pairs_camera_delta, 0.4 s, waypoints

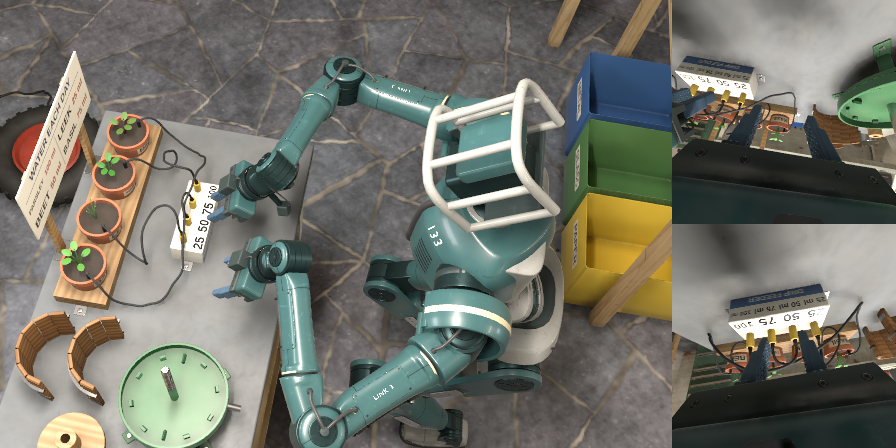R -250 -36 1756, -65 31 69, -8 88 -47, 39. L -214 103 1635, -64 21 73, -25 85 -46, 60. Base. Camera 1659, 7 -47 -88

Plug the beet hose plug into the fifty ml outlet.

R: position x=+55 y=-67 z=+2 rotation rx=+0.4 ry=+0.0 rz=+0.0 grip=+16 | L: position x=+0 y=+0 z=+0 | base forward=+0 left=+0 turn_left=+0.0
